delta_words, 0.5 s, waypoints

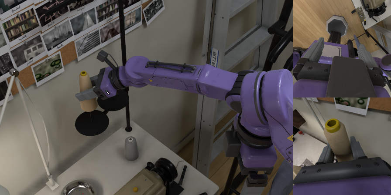R -206 794 784, -87 48 10, 11 0 99, 44. L 178 576 348, 0 100 0, -2 0 100, 94. Camera 1248, 0 73 69, 100 0 0

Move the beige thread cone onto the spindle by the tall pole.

R right 40 up 60 away 70 cw 13 close 9 L left 1
